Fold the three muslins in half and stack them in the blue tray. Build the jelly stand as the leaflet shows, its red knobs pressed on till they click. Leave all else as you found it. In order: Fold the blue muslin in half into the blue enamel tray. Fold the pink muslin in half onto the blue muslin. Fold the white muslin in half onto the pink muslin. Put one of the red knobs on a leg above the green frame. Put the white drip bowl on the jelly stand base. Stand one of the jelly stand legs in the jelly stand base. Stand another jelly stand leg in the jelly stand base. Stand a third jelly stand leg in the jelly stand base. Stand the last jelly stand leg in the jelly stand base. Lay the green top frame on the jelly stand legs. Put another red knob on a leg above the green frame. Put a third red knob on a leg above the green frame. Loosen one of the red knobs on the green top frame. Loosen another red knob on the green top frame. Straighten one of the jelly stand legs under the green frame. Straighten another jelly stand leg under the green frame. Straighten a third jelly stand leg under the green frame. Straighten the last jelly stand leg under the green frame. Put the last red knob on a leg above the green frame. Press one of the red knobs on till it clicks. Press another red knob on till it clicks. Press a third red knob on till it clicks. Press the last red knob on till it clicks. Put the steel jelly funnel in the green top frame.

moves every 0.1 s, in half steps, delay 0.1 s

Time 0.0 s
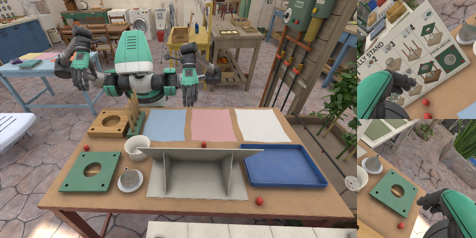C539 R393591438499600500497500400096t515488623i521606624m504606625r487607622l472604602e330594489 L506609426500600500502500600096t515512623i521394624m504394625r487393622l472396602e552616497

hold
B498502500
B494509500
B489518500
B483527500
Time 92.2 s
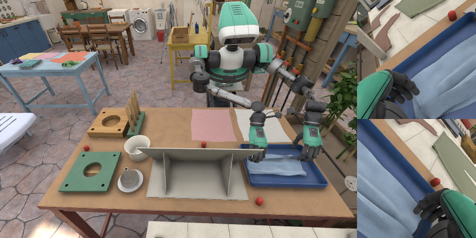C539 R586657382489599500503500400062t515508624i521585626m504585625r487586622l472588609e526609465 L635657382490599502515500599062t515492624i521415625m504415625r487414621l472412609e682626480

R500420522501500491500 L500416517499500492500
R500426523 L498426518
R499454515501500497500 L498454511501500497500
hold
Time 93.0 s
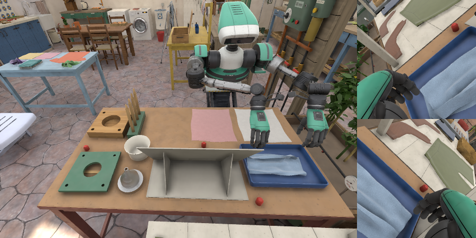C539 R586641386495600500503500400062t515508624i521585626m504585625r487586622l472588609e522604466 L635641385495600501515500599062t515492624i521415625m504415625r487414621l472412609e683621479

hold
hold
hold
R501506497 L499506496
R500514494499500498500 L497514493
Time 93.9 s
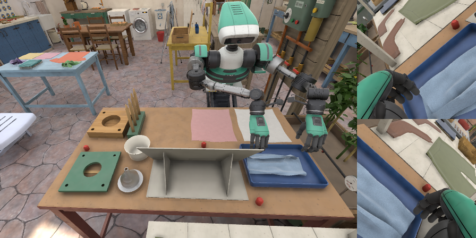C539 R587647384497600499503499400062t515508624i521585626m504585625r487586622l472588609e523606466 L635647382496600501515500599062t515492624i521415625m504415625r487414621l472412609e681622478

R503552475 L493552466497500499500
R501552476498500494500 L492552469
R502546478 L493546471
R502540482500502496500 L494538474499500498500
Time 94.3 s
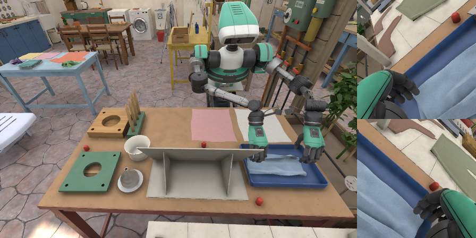C539 R587659378501600500502500400062t515508624i521585626m504585625r487586622l472588609e528612466 L633659374496600501516500599062t515492624i521415625m504415625r487414621l472412609e674626475

R501530487499502496500 L497530480
R500522489 L498520488
R500510494499500498500 L500510494
hold
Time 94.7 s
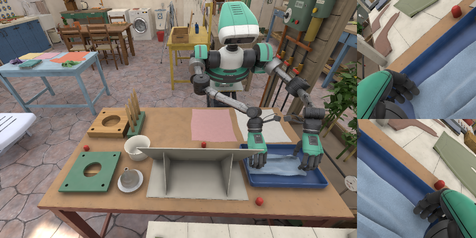C539 R588664375502600500501500400062t515508624i521585626m504585625r487586622l472588609e530614466 L632663371497600501516500599062t515492624i521415625m504415625r487414621l472412609e671627473

hold
hold
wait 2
R501508502 L500510500
R501518502 L500518500e505502502
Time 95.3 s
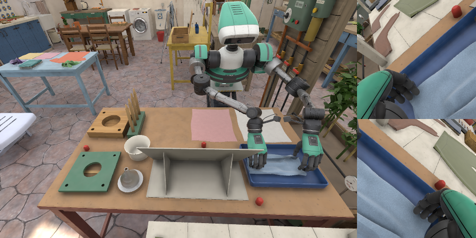C539 R588664375503600500501500400062t515508624i521585626m504585625r487586622l472588609e530614466 L632663371497600500516500599062t515492624i521415625m504415625r487414621l472412609e671627473

R500522500 L499522503e505504502
R500518500 L500516500
R500510500 L500510500
R499508503 L501508502
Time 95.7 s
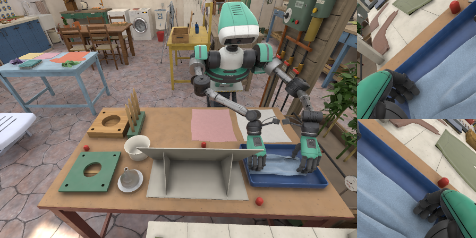C539 R588668375503600500501500400062t515508624i521585626m504585625r487586622l472588609e531616466 L632668371497600500516500599062t515492624i521415625m504415625r487414621l472412609e671628473

hold
R500502500
hold
hold
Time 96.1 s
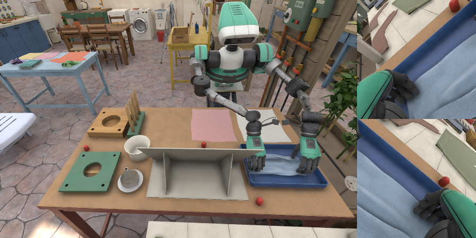C539 R588668375503600500501500400062t515508624i521585626m504585625r487586622l472588609e531616466 L632668371497600500516500599062t515492624i521415625m504415625r487414621l472412609e671628473

hold
R500502500t500494500i500506500m501507500r500506500l500503500 L499502498t500505500i500495500m500495500r500495500l500496499
R499504498498500501500t500487500i500511500m501514500r500511500l500507498 L499502496t500511500i500490500m500489500r500490500l500491497
R500504496t500479498i500515499m501521499r500513500l500511496 L499502496498500501500t500518499i500485500m500483500r500488500l500488495
R500504494t500477495i500511499m500525498r500512500l500512494 L500502494t500519497i500487500m500478499r501488500l500488494
R500504494t500482494i500509499m500520498r500508500l500509495 L499502492t500510498m500481498
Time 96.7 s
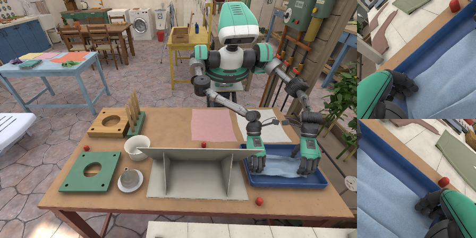C539 R588668375502600499501499400094t515492624i521599625m505603625r487598622l472598606e532616466 L632668371496600499516501599090t515506624i521401625m504401625r487402621l472401605e671628473

R500502494m499510498r500507500 L499500492t500503500i500496499m500487499r500493500
R499500492t500502501m499498500l499504498 L498500494m500497500
R499498492t500507504i500501500m499492502 L500498494m500506501
R502498493t500508504m500491502 L500498494m500508501r500499500
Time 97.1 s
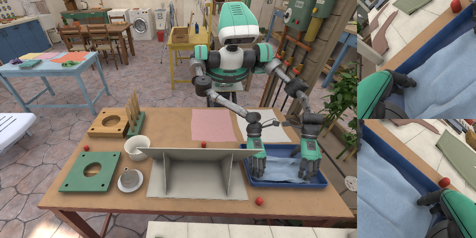C539 R588669374503600499501499400096t515480619i521606624m504615623r487607622l473601604e533616466 L632669369496600500516501599096t515513623i521395624m504385624r488394621l472396603e669628472

R502498493 L499498492m500506501
R500500494m500495501 L497500493m500504501
R500502494 L500500494
R500502494m500497501 L500500494
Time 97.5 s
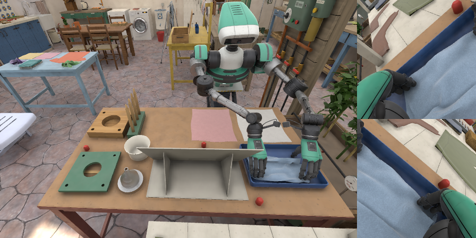C539 R588669372503600499501499400096t515487623i521606624m504607625r487607622l472604602e536616466 L632669368496600499516501599096t515512623i521395624m504394625r487393621l472396603e667627471

R499502492 L499502492
R499502492 L499502492
hold
L501502497
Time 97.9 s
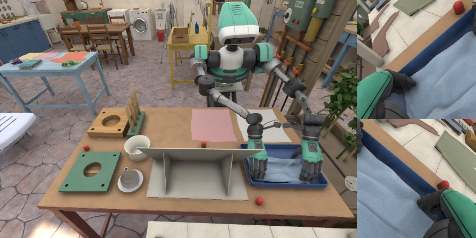C539 R588669370503600498502498400096t515488623i521606624m504605626r487607622l472604602e538616466 L632669366496600499516501599096t515512623i521395624m504395625r488393621l472396603e666627471

Rm500501500
Lm500499500
hold
Rm500501500
hold
R499502498
hold
R500502500
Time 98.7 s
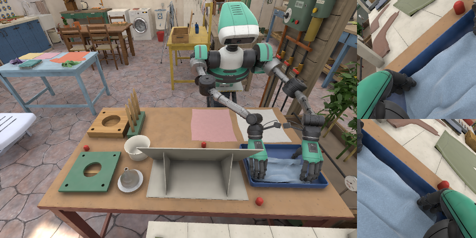C539 R588669370503600499502498400096t515488623i521606624m504606625r487607622l472604602e538616466 L632669366496600499516501599096t515512623i521395624m504394625r488393621l472396603e665626471

hold
Lm500499500
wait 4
Rm501500500
Lm500501500
hold
hold
hold
Rm500499500
hold
Rm499499500
R500498500t500509502i500496501m499495500r500495500l500497502 L498498501t500491501i500508501m500505500r500505500l500504502
R500490500t500515501i500490501m500489500r500490500l500493504 L498490501t500485501i500514501m500511500r500510500l500508504
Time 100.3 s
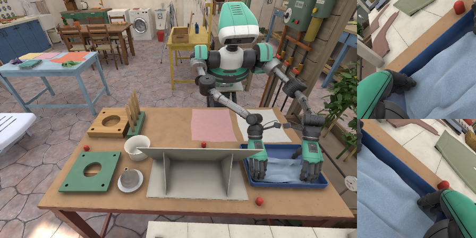C539 R588669370503600499501499400096t515488623i521606624m504606625r487607622l472604602e538616466 L632669366496600499516501599096t515512623i521395624m504393625r488393621l472397603e665626471

R501480502t500515501i500488501m500487500r500489500l501491505 L501478502t500485501i500514501m500513501r500512500l500510505
R500466504t500511500i500488500m500487500r500489500l501490504 L501464504t500488500i500511500m500513500r500512500l500508503
R498456507t500504500i500489500m500489500r500489500l500491503 L501454508t500494500i500504500m500511500r500511500l500505502
R499446509t500504500i500495500m500495500r500496500l500494502 L499448513t500496500i500504500m500505500r500505500l500504501
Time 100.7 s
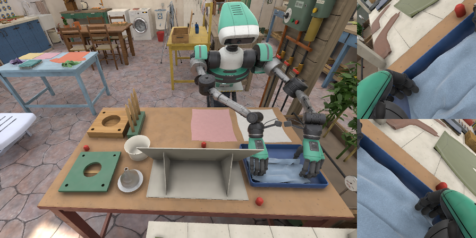C539 R588664371503600499501499400071t515505624i521591625m504591625r487593622l473593608e536613466 L632664367496600500516501599068t515494624i521412626m504409625r488408621l473409609e667625470

R499446515502500499500i501500500m500500501r500495500l500495501 L500446517502500499500t500498500i500501500m500499500r500506500l500504500
R502444521t500509500i500498500m500499500r500494500l500496500 L500446523t500493500i500503500m500499500r500502500l500501500
R500450523t500499500i500499500m500499500r500497500l500499500 L501448525t500499500i500499500m500501500
R501454525t500504500i500496500m500497500l500502500 L502454527t500501500i500501500m500503500
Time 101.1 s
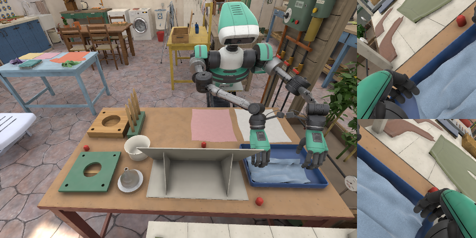C539 R588655373503600499501499400064t515509625i521587625m504588625r487586622l473586609e532610465 L632655370497600500516500599063t515490624i521414626m504411625r488415621l473413609e669622471

R501464525t500498500i500499500l500501500 L504462526t500503500m500503500
R499472520t500499500m500499500l500501500 L502474523e521490509
R501482513 L501484515
R498492507 L501492508
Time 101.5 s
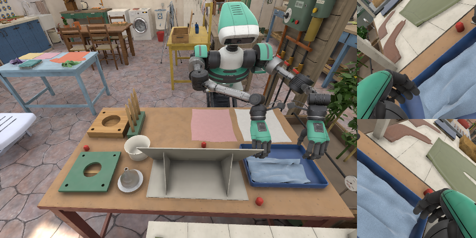C539 R588647378503600499502499400060t515510625i521585625m504585625r487586622l472587609e527607465 L632647375497600500516501599061t515491624i521415626m504414625r488414621l472412609e674621473

hold
hold
hold
R500506500t500504500i500496500m500496500r500496500l500495500 L499508498t500495500i500504500m500504500r500505500l500505500
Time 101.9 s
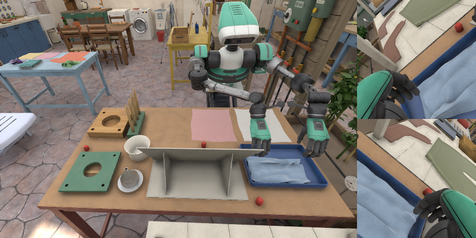C539 R588646379503600499501499400061t515509625i521585625m504585625r487586622l472588609e526606465 L633646376497600500516500599061t515491624i521415626m504414625r488414621l472412609e675620473

R500516500498500501500i500495500m500495500r500495500l500494500 L500516496t500490500i500510500m500510500r500510500l500510500
R497530499t500504500i500495500m500495500r500495500l500495500 L500530496t500497500i500501500m500501500r500505500l500505500
R497538497497500499500t500504500i500495500m500495500r500495500l500495500 L502538495498500501500t501492500i500503500m500502500r500505500l500504500
R495540498497500499500t500504500i500495500m500495500r500495500 L502542493t500498500i500504500m500504500r500503500l500503500
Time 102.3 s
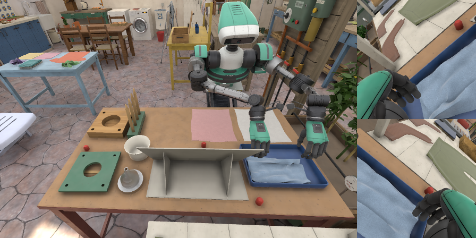C539 R587651379503600498501498400051t515513625i521579625m504579625r487580622l472581609e526609465 L633651375497600500516501599050t515484624i521420626m504419625r488422622l473420609e675622474

R497540497496500500500t500504500i500497500 L502540493498498501500t500497500m500505500
R495542498t500501500m500499500 L502540493t500501500i500501500m500501500
R495540498496500501500t500506499i500496499m500498499 L502540495t500494499i500503499m500501499
R495532498t500502500i500499500m500499500 L502534495t500499500i500501500m500502500
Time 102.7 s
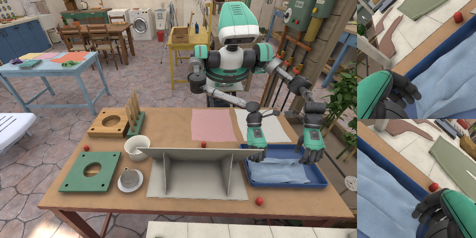C539 R586660378502600496501496400043t515517624i521575625m504576625r487576622l472579609e524612466 L633660373496600499515501599042t515481624i521425625m504423625r488425622l472423609e674626474

R499522498497500499500i500501500m500500501 L501524497t500497500i500503500m500502500
R500512500m500501500 L501512497t500502500i500499500
Rt500499500i500501500 Li500499500
hold
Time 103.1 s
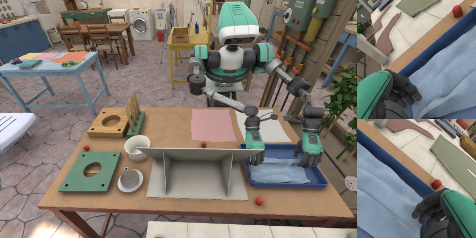C539 R586663377503600495501495400043t515518625i521576625m504576625r487576622l472579609e524614466 L633663373496600499515501599040t515481624i521426625m504425625r488425622l472423609e673627474

hold
R500510500e503512501 L501508502
R500522500 L501518502
R500528500 L500520500
R500520500 L500514500
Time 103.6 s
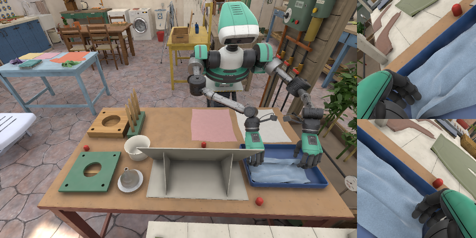C539 R586665377503600495501495400043t515518624i521576625m504576625r487576622l472578609e525616466 L633666373496600499515501599041t515481624i521425625m504425625r488425622l472423609e673628475

R499522503 L500510500
R498524501 L499510498
hold
Rl501499500
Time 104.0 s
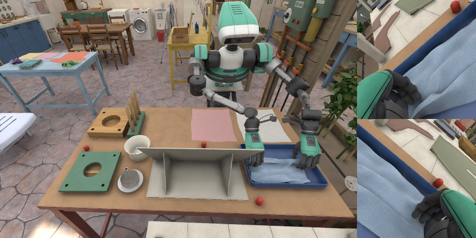C539 R586666377501600492501492400043t515518624i521576625m504576625r487576622l472579609e525616466 L633667373496600499515502599041t515481624i521425625m504425625r488425622l472423609e673629475

Rl501498501
hold
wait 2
L500502496
L502504493
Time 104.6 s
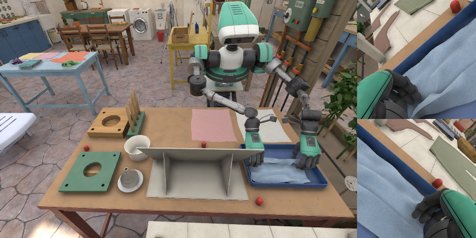C539 R586666377501600492501492400043t515518624i521576625m504576625r487576622l472579609e525616466 L633667373496600499515502599041t515481624i521425625m504425625r488425622l472423609e673629475

hold
Rl501498500 L500504494
hold
hold
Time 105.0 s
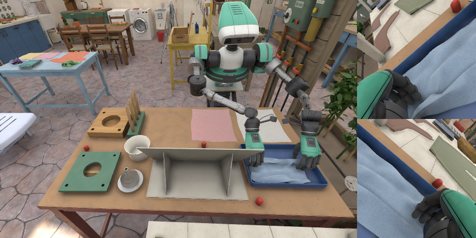C539 R586666377501600492501492400043t515518624i521576625m504576625r487576622l472579609e525616466 L633668372496600499515502599041t515481624i521425625m504425625r488425622l472423609e672629474

Rt500501500r500499500 Li500501500
R499522503t500505500i500495500m500496500r500494500l500495500 Lt500496500i500505500m500505500r500505500l500504500
Li500505500
R498522505t500505500i500495500m500496500r500494500 Lt500496500i500505500m500505500r500505500l500505500
Rt500504500i500495500m500496500r500494500l501493500 Lt500497500i500505500m500505500r500505500l500505500
